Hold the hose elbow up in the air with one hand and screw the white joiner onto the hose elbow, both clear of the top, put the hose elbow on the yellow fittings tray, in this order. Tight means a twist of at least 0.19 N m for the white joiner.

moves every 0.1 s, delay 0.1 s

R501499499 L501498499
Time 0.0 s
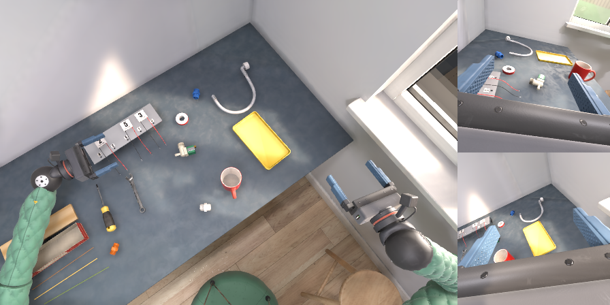C573 R577677294464529589593509535110e682747212 L398728325587507549550499413110e322752178

R501496499 L500496499
R501491498e499493502 L500490499e502495504
R501483498e498486501 L500483499e502487504
R501476498e498480502 L501475498e502480504
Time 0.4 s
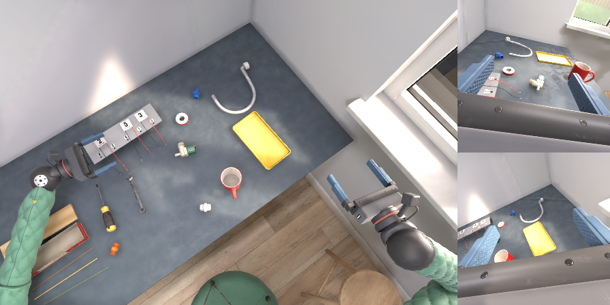C573 R577674294464529589593509535110e682744213 L397724325587507549550499413110e322749178

R500473498e499476505 L501472498e502479505
R500474499e499476505 L500473499e501480506
R501477500e499479503 L500477499e502481505
R501480499e498483501 L501480499e502483504
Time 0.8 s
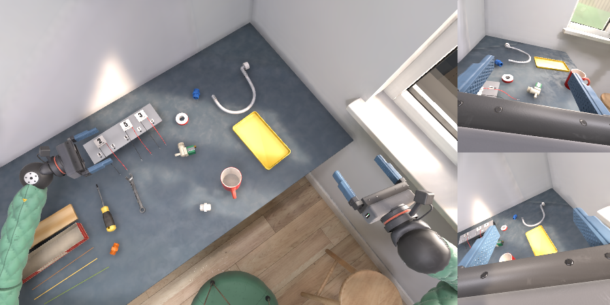C573 R577662294464529589593509535110e682733213 L398713325587507549550499413110e321739178

R501479498e498482501 L501479499e502483504
R501478498e499481502 L500477499e502482505
R501479499e499482502 L500479499e502483505
R501481499e498484501 L500481499e503484504
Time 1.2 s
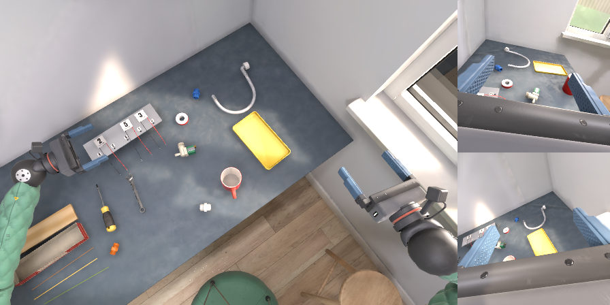C573 R577653294464529589593509535110e682725213 L398704325587507549550499413110e321730178

R501486499e498488498 L501486499e503486503
L501492498
hold
hold
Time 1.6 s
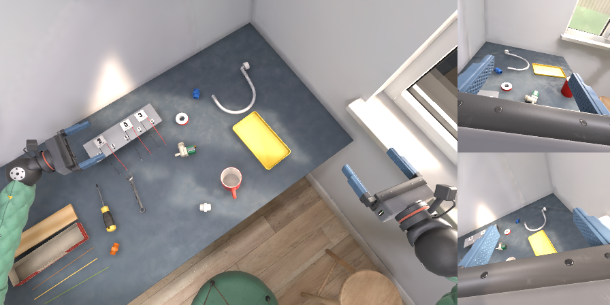C573 R577651294464529589593509535110e682721212 L398702325587507549550499413110e322726178

L500497500
hold
B500500499
R501498498 B503501491
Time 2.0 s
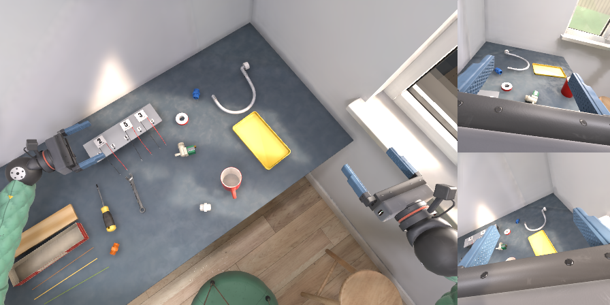C573 R577651294464529589593509535110e682721212 L398702325587507549549499413110e322726178

B508503477
B513505462
B518507449
B522508440
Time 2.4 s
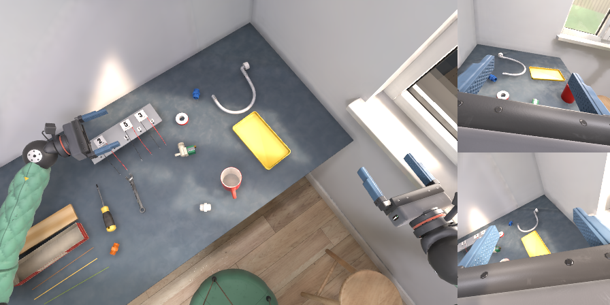C573 R594651290476529592597509522110e686721198 L420702344592507538538499407110e325726203

B524508433
B524508432
B523508433
B521507440
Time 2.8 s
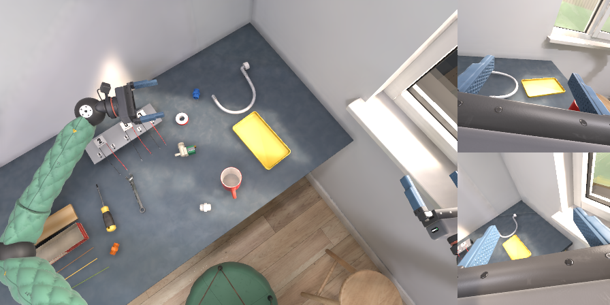C573 R616651281493529595599509505110e691721171 L455702365598507520521499402110e337726248

B516505453
B512504465
B506502482
hold
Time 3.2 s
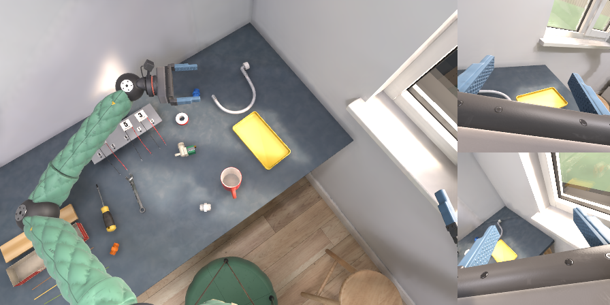C573 R628651273503529596599509494110e691721156 L477702374599507510510499401110e347726269

hold
hold
hold
R489509506498496498500 L506507508499499503500 B500500500
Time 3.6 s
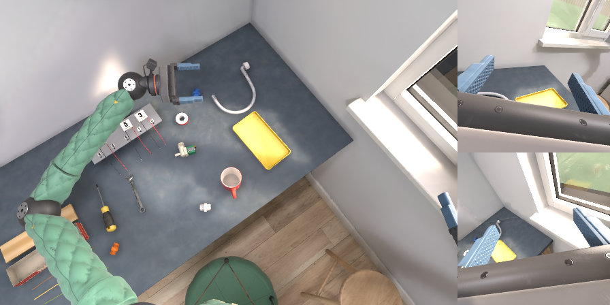C573 R628651273502530595599509495110e691721156 L477702374599508510510499401110e348726270

R476517511496491496500 L510514516498498506500
R470520514495489495500 L512517519498498507500
R468520513495488494500 L512516519499498507500
R463524513495487494500 L513518520498497508500
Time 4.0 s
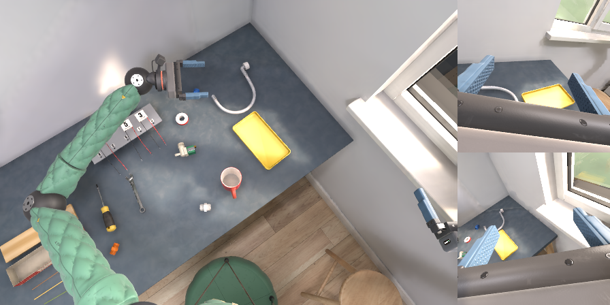C573 R617659279492536593600502508110e691721163 L482709382598516512513498401110e353725276

R460527515494486494500 L514520522498497508500
R459528517493485493500 L515522524498497509500
R459529517493484492500 L515523526497496510500
R457530517493483492500 L516523527497496511500
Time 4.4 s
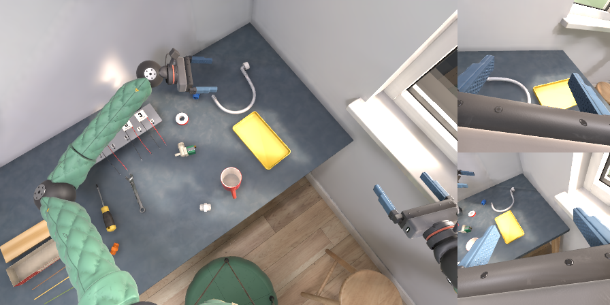C573 R599672287476547585595493530110e688725178 L488719393594529516518496402110e360724285

R456530517493483493500 L516524527497496511500
R457530517493484493500 L516523527497496511500
R456530517493484493500 L516523526497496511460
R458529517493484492500 L515522525497496512460
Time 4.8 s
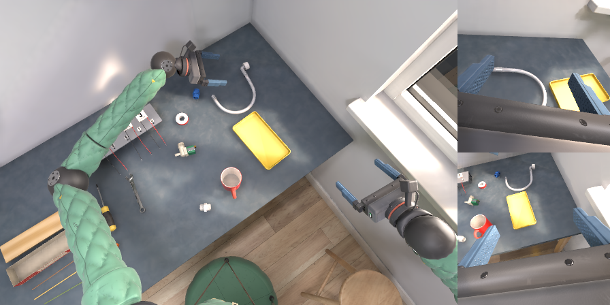C573 R580686295463558572584488553110e681730197 L495730405588545518523494403110e371723295

R457530517493484492500 L514522524497496512460
R459530515493484493500 L513520523497495512500
R458530514493484493500 L514520523497495513461
R460529512493485493500 L513519522497495514500
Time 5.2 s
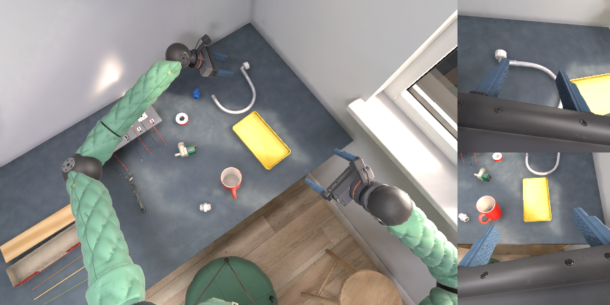C573 R559701303455571553565485575110e671733215 L502742417575562521531494405060e382719304

R459529509494486493460 L513519521497496514500
R459530504494487494460 L512519521497496513500
R459530500494487494460 L511519521497495513500
R459531495495488494500 L511517520497495513500
